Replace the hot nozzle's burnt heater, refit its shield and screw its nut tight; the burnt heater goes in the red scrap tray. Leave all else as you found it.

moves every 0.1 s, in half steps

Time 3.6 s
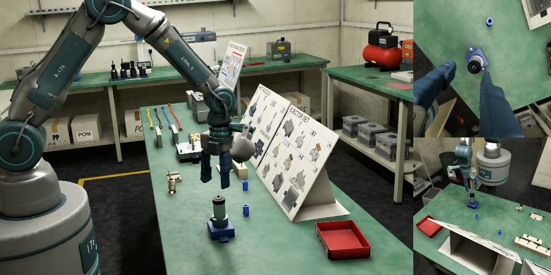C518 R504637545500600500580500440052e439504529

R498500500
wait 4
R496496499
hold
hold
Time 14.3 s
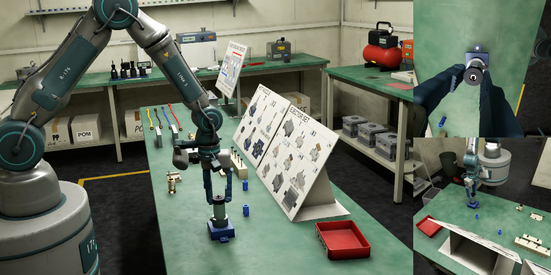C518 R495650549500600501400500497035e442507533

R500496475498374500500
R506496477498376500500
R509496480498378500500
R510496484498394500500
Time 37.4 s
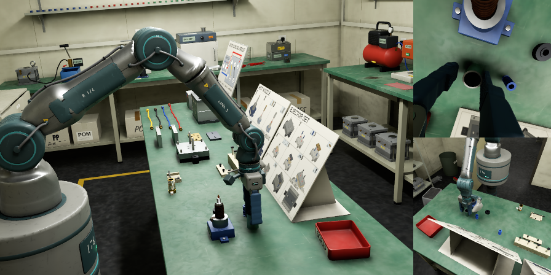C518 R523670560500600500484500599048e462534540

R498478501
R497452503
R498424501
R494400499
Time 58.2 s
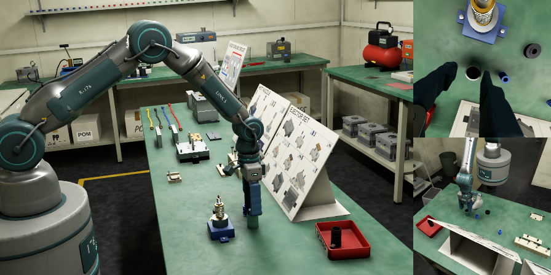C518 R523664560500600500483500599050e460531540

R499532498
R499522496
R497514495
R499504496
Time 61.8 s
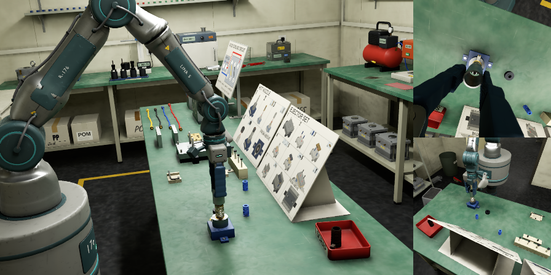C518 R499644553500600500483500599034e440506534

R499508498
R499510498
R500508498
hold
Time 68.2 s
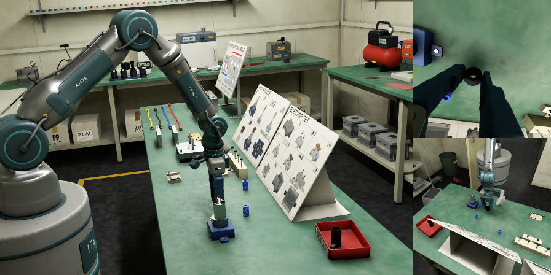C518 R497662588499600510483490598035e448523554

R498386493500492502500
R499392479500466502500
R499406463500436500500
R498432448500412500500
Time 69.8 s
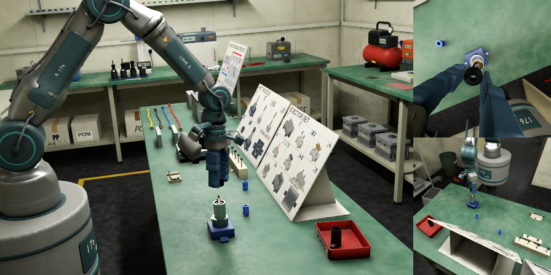C518 R497637546495600492455491411035e437503532

R499532479498464500500
R498530491
R499520498
hold
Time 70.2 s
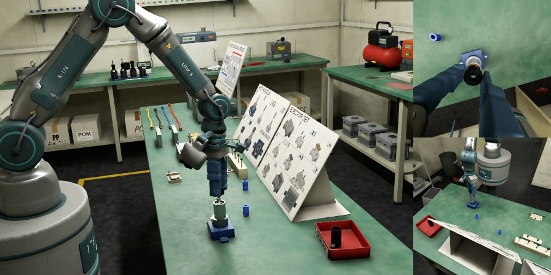C518 R497643544496599491463490408035e440506533

hold
hold
hold
R499504498
R500512498
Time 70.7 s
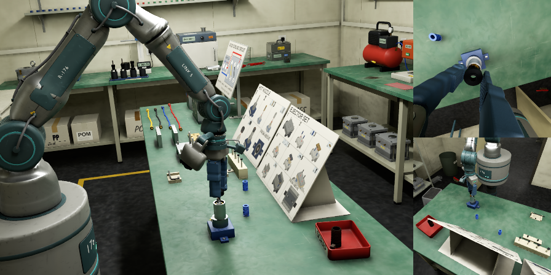C518 R497644544496599491463490408035e441506533

R500514498
R500512498
R497510497
R496512499
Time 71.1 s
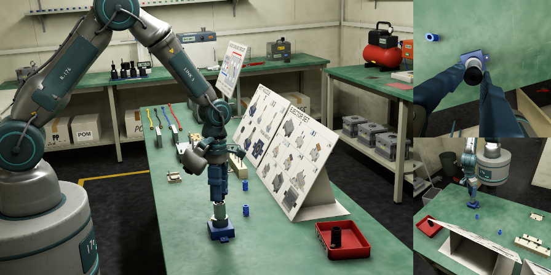C518 R498647544496599491463490408035e443508533

R498510500
R498508500
hold
hold
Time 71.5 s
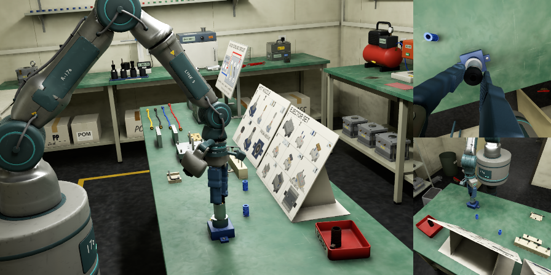C518 R498648544496599491463490408035e444509533

R494500500500528498500
R489500501500562498500
R486500507500596500500
R485500511502614500500
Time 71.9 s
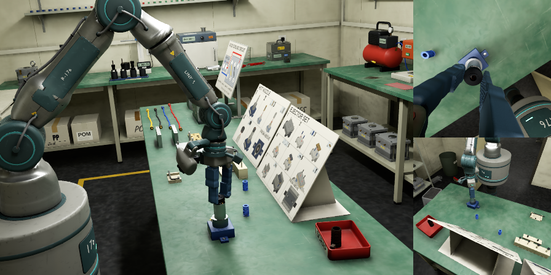C518 R496648545493600493425490435035e444509533

R488500516502626500500
R490500516500628500500
R496500517500628498500
R500500518500628498500
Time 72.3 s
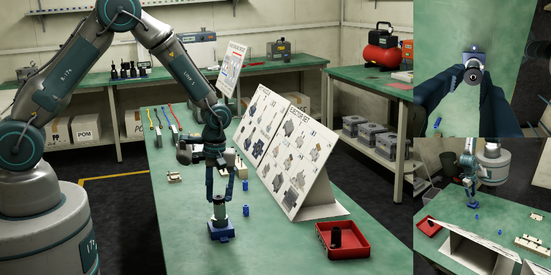C518 R495648549490600501402490516035e444509532

R504500517500628498500
R508500516500628498500
R511500513500628498500
R514500510499628498500
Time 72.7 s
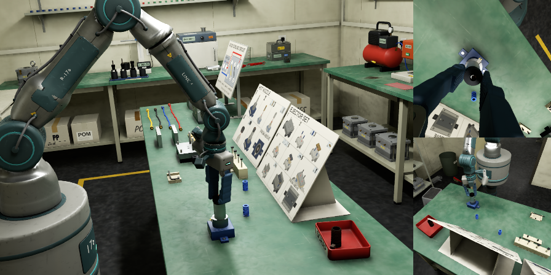C518 R497648553495599509451490586035e444509532

R517500506498628500500
R518500502498628500500
R517500498499630498500
R518500494499628498500
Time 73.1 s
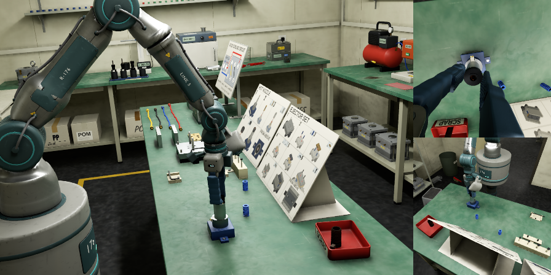C518 R501648553504600509537490593035e443508532

R515500489498626500500
R514500487498624500500
R510500484498622500500
R506498483498620500500
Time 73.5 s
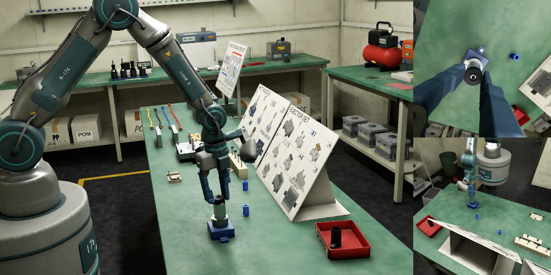C518 R504649550509600503594490533035e443508532

R503498480500620500500
R499498479500622500500
R496498483500610500500
R493498486498590501510
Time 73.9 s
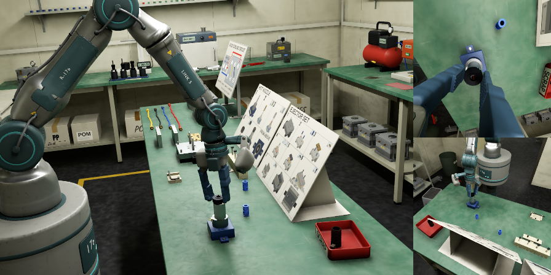C518 R503649547509600496589490456035e443508533

R496498491500558502509
R497498495500528500500
hold
hold
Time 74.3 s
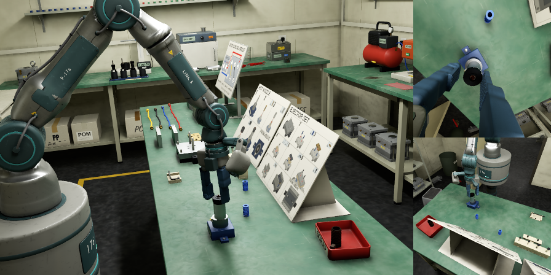C518 R503649546508600495579490440044e443508533

R502502500500478500500
R508506502500448502500
R508506508501414502500
R506500516501392502500
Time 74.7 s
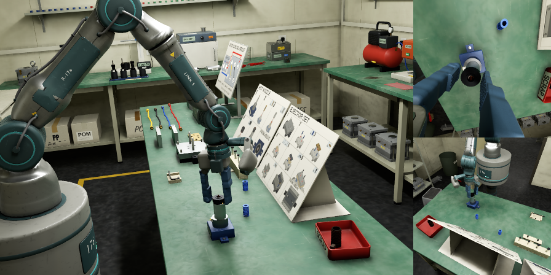C518 R505650547508600498597492478044e444509533

R499498522501378502500
R494496523501374502500
R488498522501372502500
R485498519500372502500
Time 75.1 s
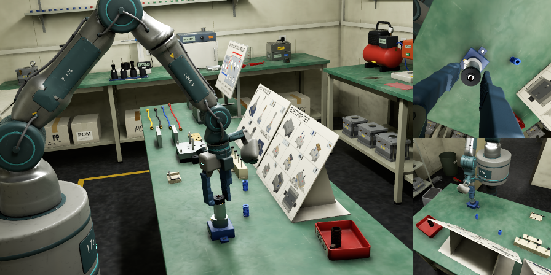C518 R504650552505600504579493561044e444509533

R480498516500372502500
R477496511500374502500
R474496504500374502500
R473498500500374500500
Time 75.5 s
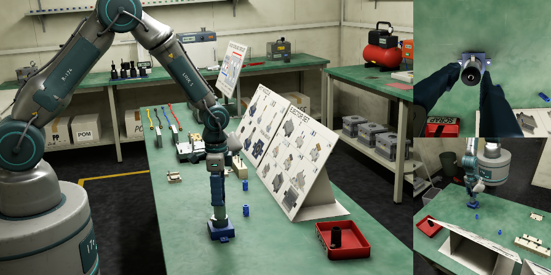C518 R499650554500600505502495600044e444509534

R475498494500374500500
R476498488498374500500
R479498485498372500500
R482498481498372500500
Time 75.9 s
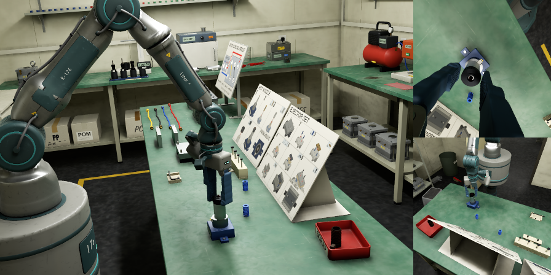C518 R495650552498600502424497565044e443508534

R489496479500374500500
R492496475500374498500
R496498474500374498500
R500498475500374498500
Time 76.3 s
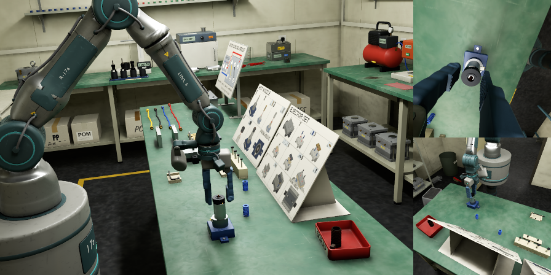C518 R494650547498600500402498482044e442507532

R507498479500374498500
R511498480500374498500
R514498487502388499500
R514498493502408499476
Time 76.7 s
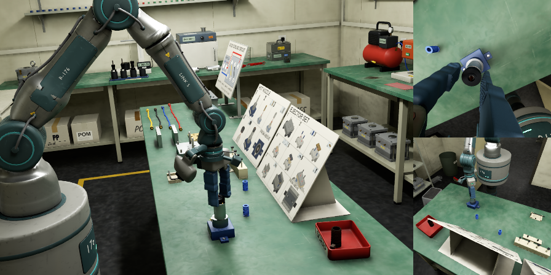C518 R497650544499600500446500416044e443507531

R509498498500440498500
R502498499
R498496500500494500500
R496496499500502500500
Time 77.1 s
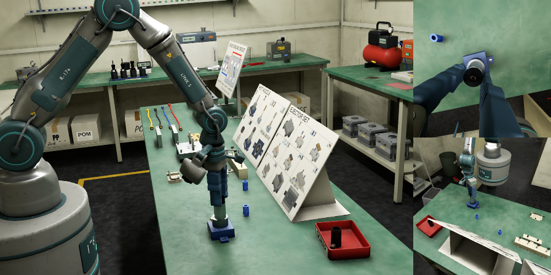C518 R498650544500600500464500407034e443508530

R494498500500522500500
R489498501500552500500
R486498507500584500500
R485498511500608500500
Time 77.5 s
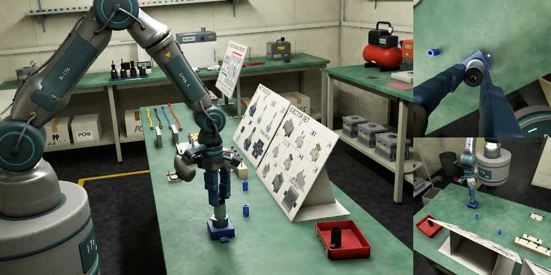C518 R496650545500600500429500430034e443508531

R488498516500622500500
R489498518500626500500
R495498519500626500500
R500498518500626500500
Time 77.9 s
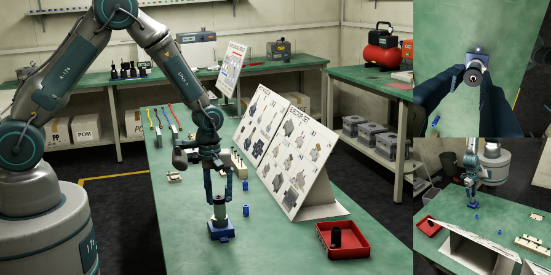C518 R495650549500600499401500510034e442507533

R504498517500628498500
R508498516500628498500
R513498514500626498500
R516498510501626496500
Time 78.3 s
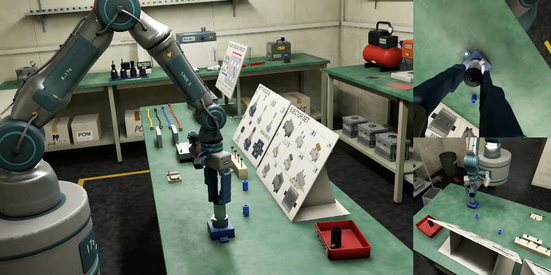C518 R497650552499600500446499584034e443509535

R517498506499626496500
R520498503499626498500
R519498499499626498500
R518498494499626498500
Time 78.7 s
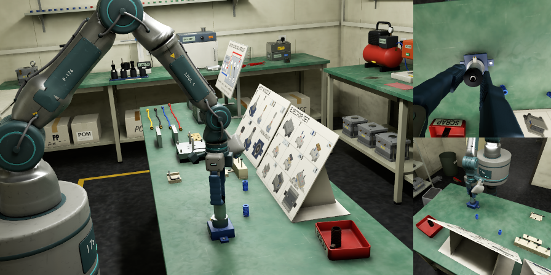C518 R500650553499600501531499595034e445510535

R517496490496626499500
R514496485496626499500
R511496482496626499500
R507496479498626500500
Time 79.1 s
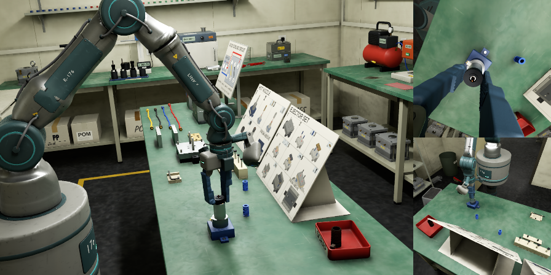C518 R503650550500600501593500536034e446511533

R503496478498626500500
R499496477498624500500
R495496480498612501500
R494496484498592501500
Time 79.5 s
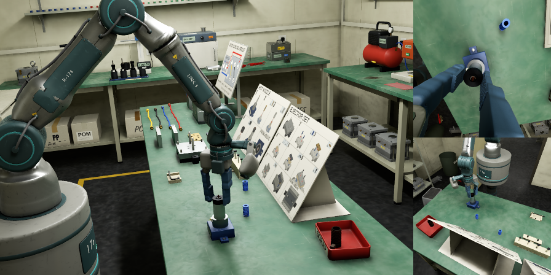C518 R503650547500600501590500456034e446510532

R495496488498558501500
hold
R497496495500506500500
R499496498500500500500
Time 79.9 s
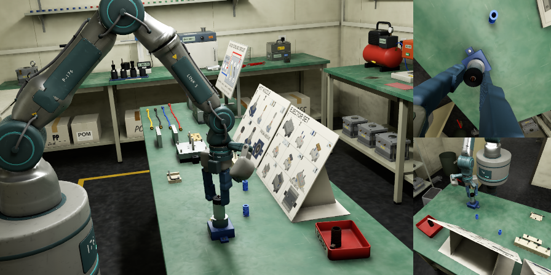C518 R503650546500600500580500440034e446510531

hold
R499496498500498500510
hold
hold
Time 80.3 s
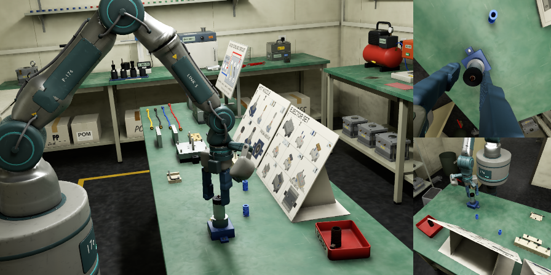C518 R503650546500600500580500440044e446510531

hold
R498498500500490500500
R503498503500464500500
R509498506500434500500
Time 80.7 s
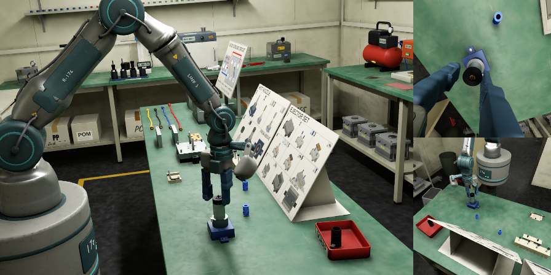C518 R504650546500600500589500454044e446510531

R507498514500402500500
R501498519500384500500
R497496522502374500500
R493496519502374500500
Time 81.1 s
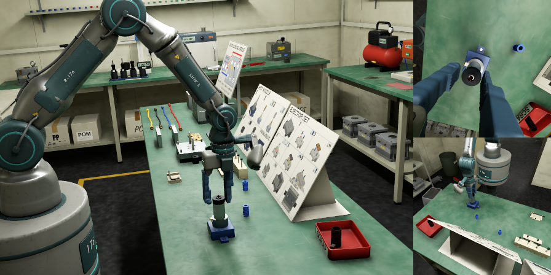C518 R504650550499600500595501532044e446511533

R487498517502374500500
R484498517502374499500
R481496512502374499500
R478496507500374500500
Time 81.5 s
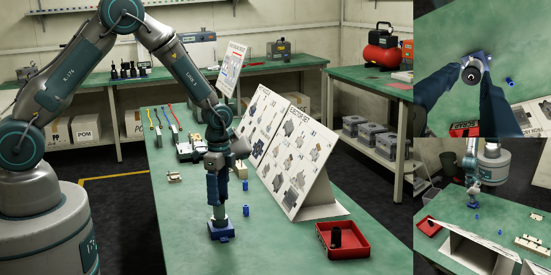C518 R501650553500600500535500594044e445511535

R475498502500374500500
R476498498502372500500
R475498492501372502500
R479498486500374502500
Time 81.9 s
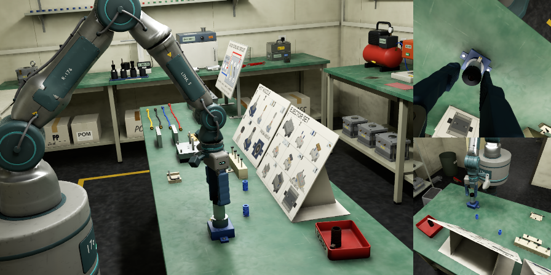C518 R497650553500600500449500586044e443509535

R482498483500374500500
R484496482502374500500
R489496479502374500500
R494498476500374500500
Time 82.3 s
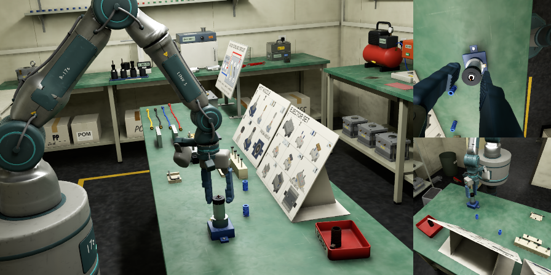C518 R494650549500600501401500515044e442507534

R500498475500374500500
R504498476500374502500
R507498479500374500500
R511498482500378500500
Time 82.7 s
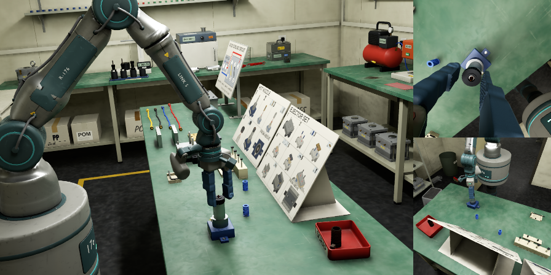C518 R495650545500600501426500433044e442507531

R513498489500396500500
R511498497500422500476
R506498500500458500500
hold
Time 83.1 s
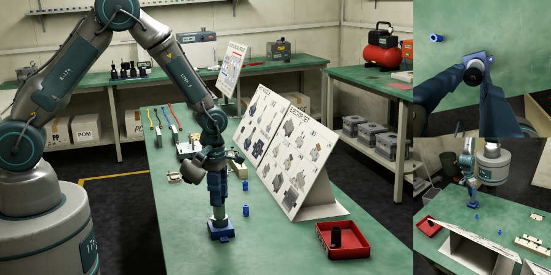C518 R498650544500600500464500407035e444508530

hold
R496496499500510498500
R494496500500536500500
R489496503500568500500
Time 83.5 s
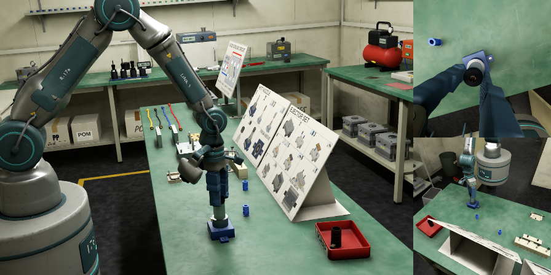C518 R497650545500600500449500414035e443508531

R487496509500598500500
R487496511500616500500
R490496516500624500500
R494496517500626500500
